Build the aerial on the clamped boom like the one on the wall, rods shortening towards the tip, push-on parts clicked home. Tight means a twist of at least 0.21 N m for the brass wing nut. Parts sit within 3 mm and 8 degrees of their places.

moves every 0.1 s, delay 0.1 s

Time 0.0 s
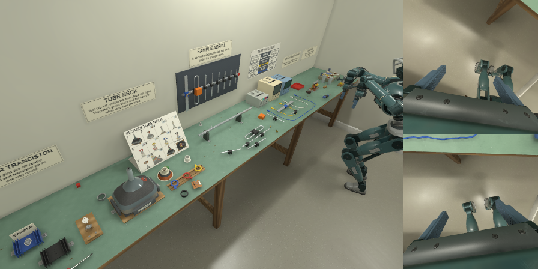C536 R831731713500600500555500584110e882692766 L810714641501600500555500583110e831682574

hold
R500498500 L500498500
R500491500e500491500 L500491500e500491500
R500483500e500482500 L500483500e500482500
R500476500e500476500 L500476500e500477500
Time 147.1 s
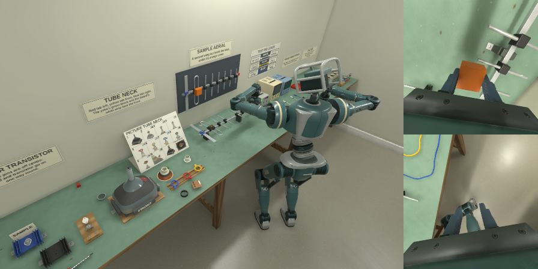C536 R745734644500600500597500475040e804684597 L611746669500600500424500564049e564697611

L452499471499502500500
L452499471499502501500
L451499471500502501500
L451499471500502500500
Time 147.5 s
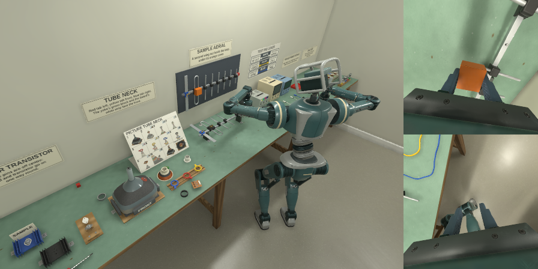C536 R745734644500600500597500475040e804684597 L590746657500600500426500567049e550696594

L451498471500502500500
L452498471500502500500
L452499471499502500500
L451499471499502500500
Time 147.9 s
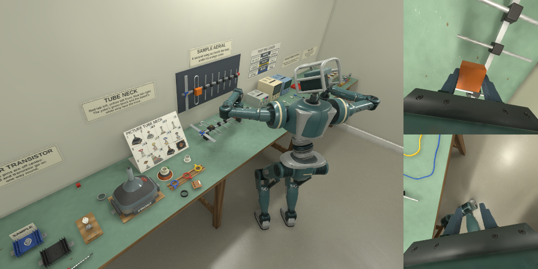C536 R745734644500600500597500475040e804684597 L568745643500600501428500569049e541692570

L450498471500502500500
L452498470500502500500
L451499470500502501500
L451499471500502501500
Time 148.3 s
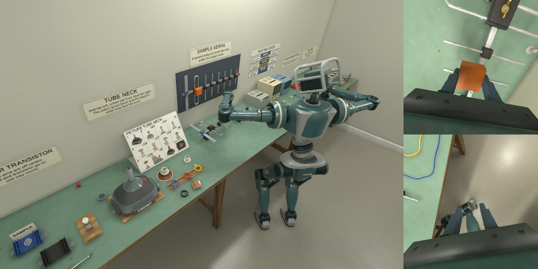C536 R745734644500600500597500475040e804684597 L550744632501600500430500571049e540688558

L452499471500502501500
L455498473500502500500
L460499476500502500500
L472505484
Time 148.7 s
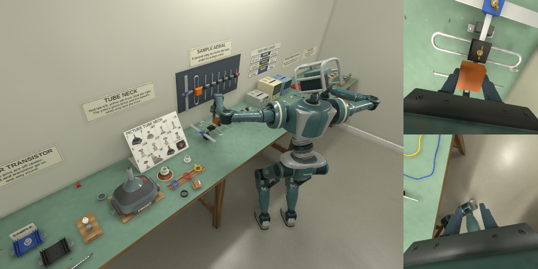C536 R745734644500600500597500475040e804684597 L530743620500600500432500573049e540684546

L485510491
L494508496
hold
hold
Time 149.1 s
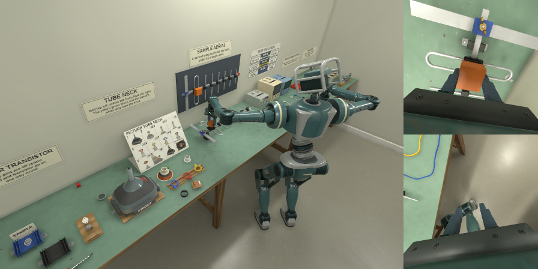C536 R745734644500600500597500475040e804684597 L522746615500600500433500574049e541683543

hold
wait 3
L500501501499501500500
L499503502
L499505501499501501500
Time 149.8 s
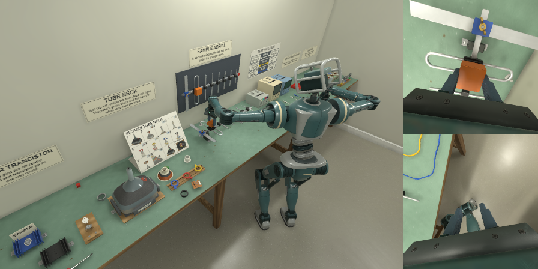C536 R745734644500600500597500475040e804684597 L522746615500600500433500574049e541683544

L500506500
L500505500
L500505501
L500506500
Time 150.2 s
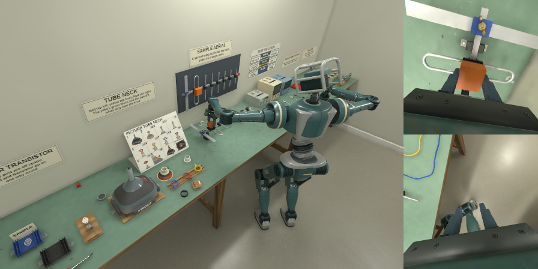C536 R745734644500600500597500475040e804684597 L522748615499600499434500575049e541683544

L500506500
L500505500
L500505500
L500506500
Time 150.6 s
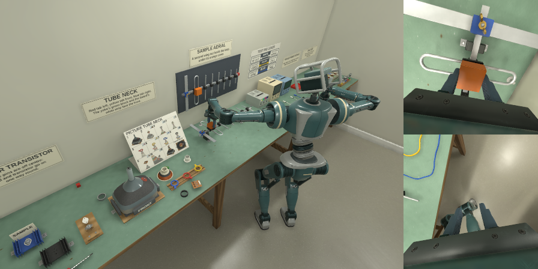C536 R745734644500600500597500475040e804684597 L522751615499600499434500575049e541684544

L500506500
L500505500
L500507500
L500509500
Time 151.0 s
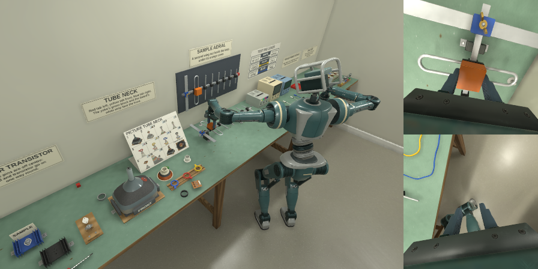C536 R745734644500600500597500475040e804684597 L522752615499600500434500575049e540684545

L500511500
L500513500
L500515500
L500517500
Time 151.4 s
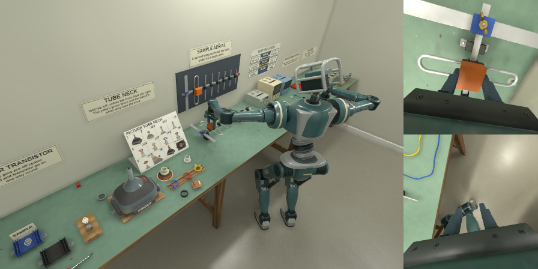C536 R745734644500600500597500475040e804684597 L522752615500600499434500575049e540684545

L500519500
L499502501500500500500
L499502500
hold
hold
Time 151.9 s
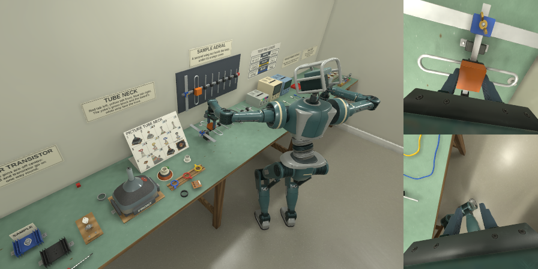C536 R745734644500600500597500475040e804685597 L522752615500600499434500575049e541684544

hold
hold
L501500500
L501497500
hold
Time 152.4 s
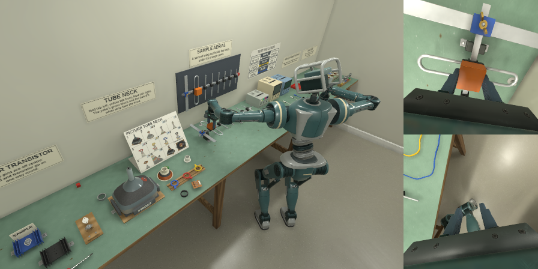C536 R745734644500600500597500475040e804684597 L522752615500600499434500575049e540684544

hold
hold
L501499500
hold
hold
hold
L500500500
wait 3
L500500500500500500515
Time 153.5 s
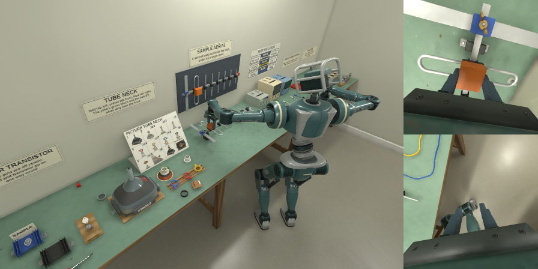C536 R745734644500600500597500475040e804684597 L522752615500600499434500575049e540684545

hold
hold
hold
L500497500
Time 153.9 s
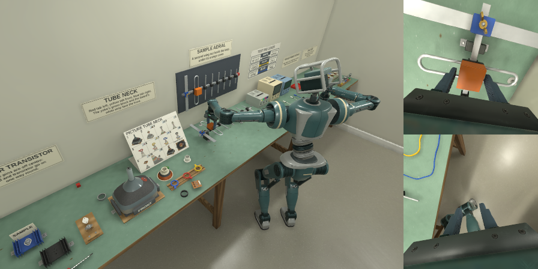C536 R745734644500600500597500475040e804684597 L522752615500600500434500575064e541684545

L502486500
L506477502499501500480
L520478509500506500500
L536485515500511500500
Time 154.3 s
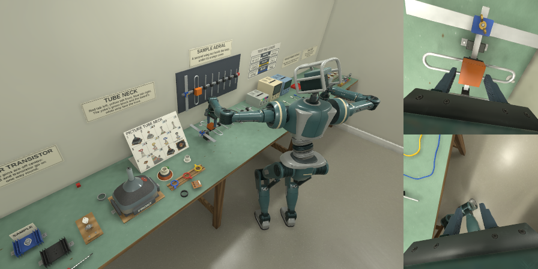C536 R745734644500600500597500475040e804684597 L523746616500600499434501576056e541683544

L547494519500514500500
L551501521500515500500
L553505522500516500500
L552505523500516500500
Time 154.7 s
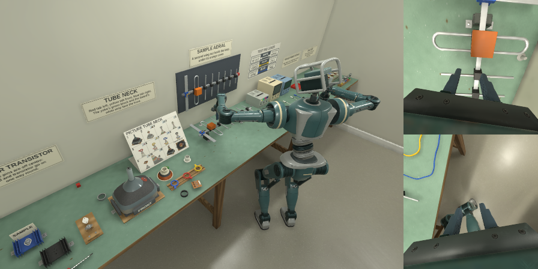C536 R745734644500600500597500475040e804684597 L543744624499600499451500587044e540686551

L552504523500515500500
L553504522500515499500
L553505522500516499500
L553505522500516500500e507513541
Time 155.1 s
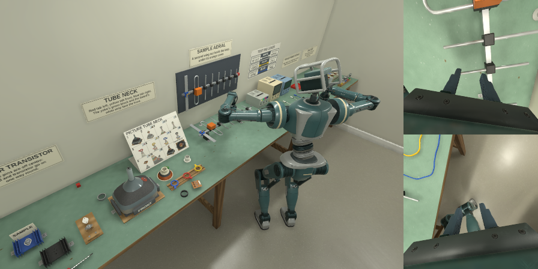C536 R745734644500600500597500475040e804684597 L562746632499600499469500595044e540691562

L553504522500516500500
L553503522500516500500
L553504522500516500500
L553505522500515500500
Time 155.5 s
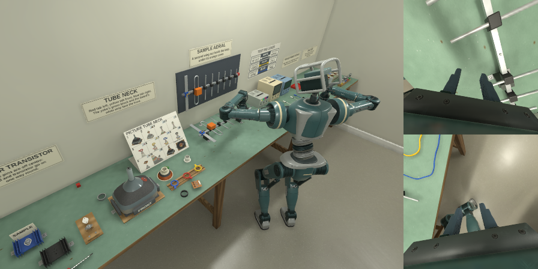C536 R745734644500600500597500475040e804685597 L587748643499600499495501600044e546698584

L552505522500515499500
L552506522500515499500
L553507522500516500500
L552508522500516500500
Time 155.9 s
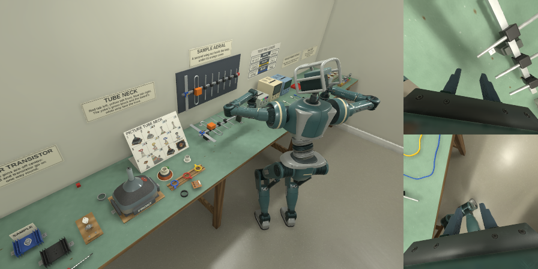C536 R745734644500600500597500475040e804685597 L606750651500600499515501599044e555702598

L552509522501516500500
L551511522501515499500
L552512521500515499500
L551513521500515500500
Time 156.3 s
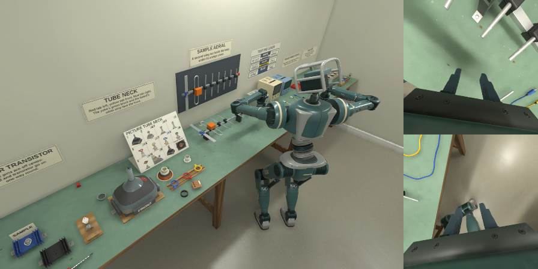C536 R745734644500600500597500475040e804685597 L628754660500600499537501593044e570705614

L551513521501515500500
L552513522501516500500
L551513522501516499500
L550512521500515499500
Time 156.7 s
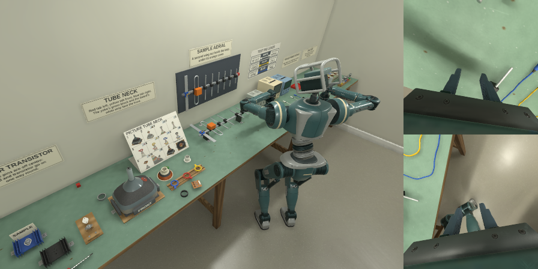C536 R745734644500600500597500475040e804685597 L649759669499600499556501583044e590707625

L546512520500513500500
L541511517501512500500
L528512512501508500500
L515511507501505499500
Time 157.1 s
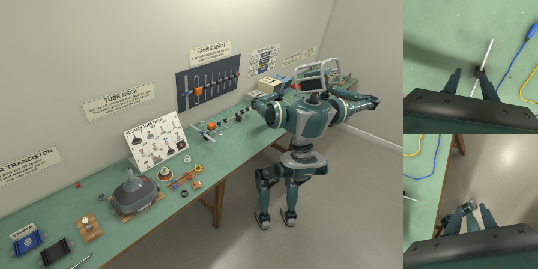C536 R745734644500600500597500475040e804685597 L669764678499600499572501570044e612706630

L506507503
L501502501
hold
hold
hold
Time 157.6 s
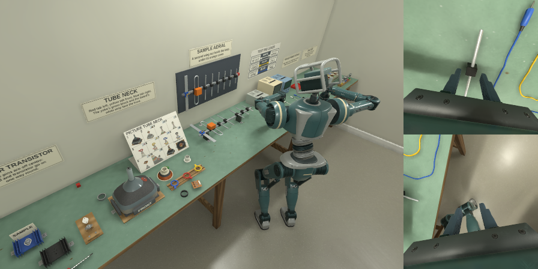C536 R745734644500600500597500475040e804685597 L673767679500600500575500566044e617707630

L500507501
L500515501500499501500
L500518501
L500514501
L499508501
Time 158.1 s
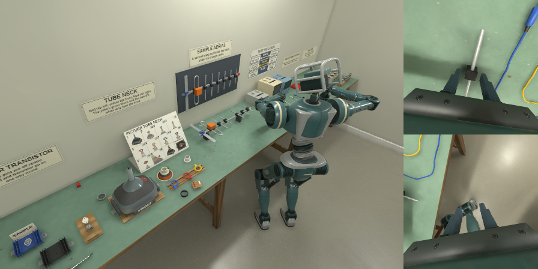C536 R745734644500600500597500475040e804685597 L673773680499600499574501567044e619709630

hold
hold
L500500500500500500472
hold
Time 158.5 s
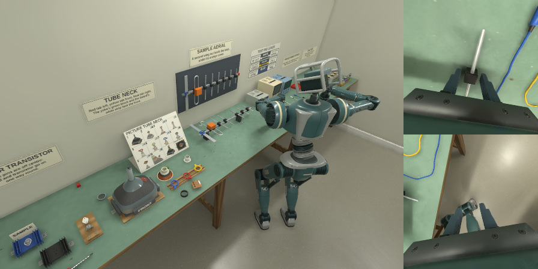C536 R745734644500600500597500475040e804685597 L673774680499600499574501567044e619710630

hold
hold
hold
hold
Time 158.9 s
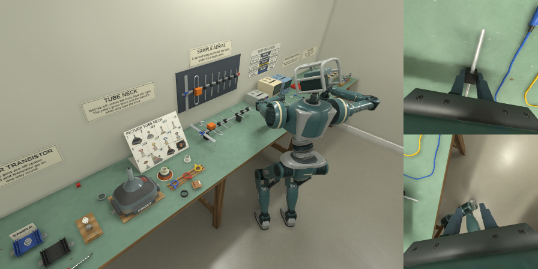C536 R745734644500600500597500475040e804685597 L673774680499600499574501567025e619710630

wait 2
L497490499501500499500
L491481498
L477476495
L465477492
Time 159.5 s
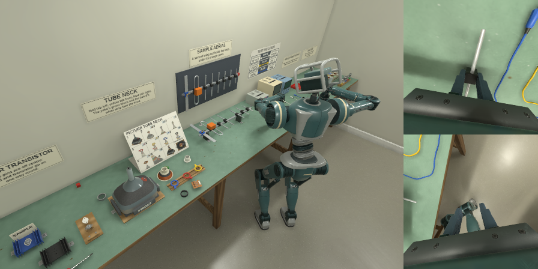C536 R745734644500600500597500475040e804685597 L671770680500600501574499567025e615708630

L456477490
L453477488
L452476488
L452476489
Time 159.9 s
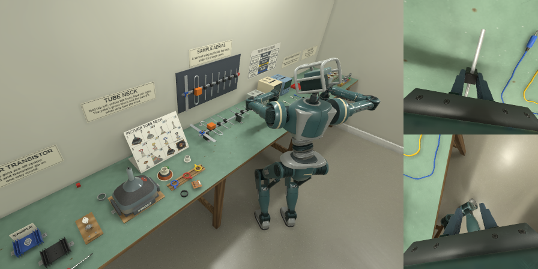C536 R745734644500600500597500475040e804685597 L652759675501600501574499567025e591704627

L451477489
L450479488
L450483488
L448486488
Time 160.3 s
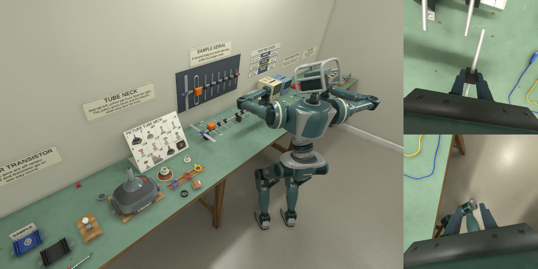C536 R745734644500600500597500475040e804685597 L634751671501600501574499567025e578700621

L448490488
L446493488
L446496488
L447498488
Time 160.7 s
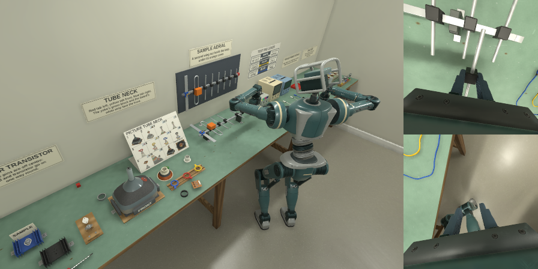C536 R745734644500600500597500475040e804685597 L609746665501600501574499567025e560697606

L446500487
L447500487
L446500488
L447501489
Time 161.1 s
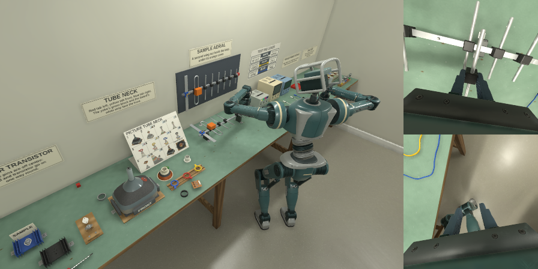C536 R745734644500600500597500475040e804685597 L590746660501600500574499567025e552696596

L451505489
L460510490
L474514494
L487515498
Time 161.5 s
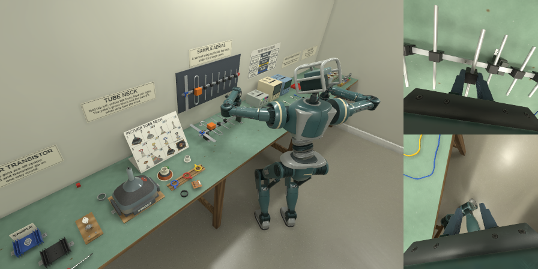C536 R745734644500600500597500475040e804685597 L570748655501600500574499567025e546695585

L496511499
L499504500
hold
hold
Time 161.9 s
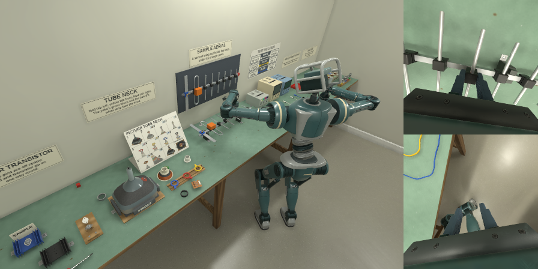C536 R745734644500600500597500475040e804685597 L566752655500600500574500567025e545696583

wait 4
L500501501
L499502502
L499503503
L499504502499500501500
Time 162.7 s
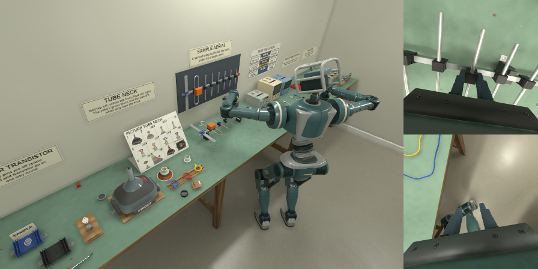C536 R745734644500600500597500475040e804685597 L566752655500600500574500567025e546696584

L500505501
L500505500
L500505500
L500505500
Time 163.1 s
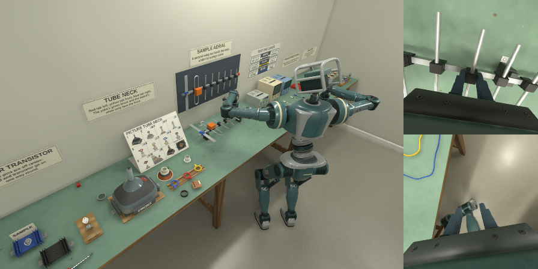C536 R745734644500600500597500475040e804685597 L566754656500600499574501567025e546697584

L500506500
L500505500
L500505500
L500505500
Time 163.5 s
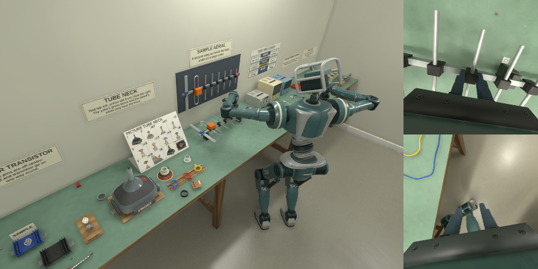C536 R745734644500600500597500475040e804685597 L566756656500600499574501567025e546697584

L500506500
L500508500
L500510500
L500513500
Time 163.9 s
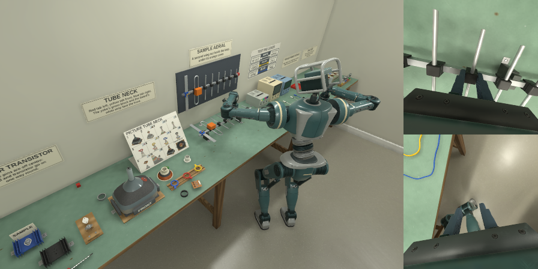C536 R745734644500600500597500475040e804685597 L566757656499600500574501567025e546698584

L500515500
L500517500
L500519499
L500522499
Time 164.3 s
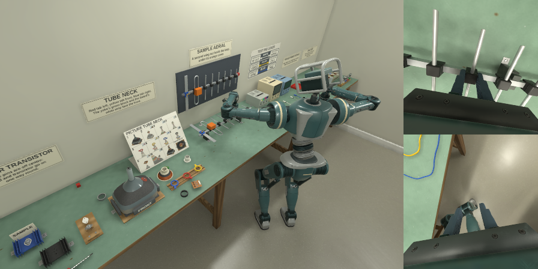C536 R745734644500600500597500475040e804685597 L566757656499600500574501567025e546698585

L499502501
L500501501
L500501501500500500500
hold
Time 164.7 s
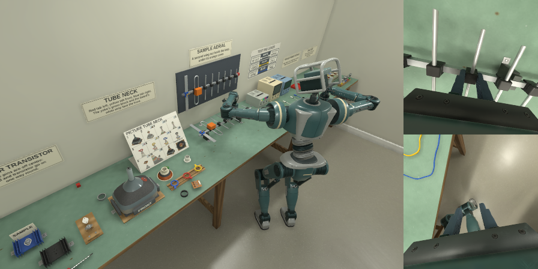C536 R745734644500600500597500475040e804685597 L566757656500600499574501567025e546698584

hold
hold
L500499501
L500497501
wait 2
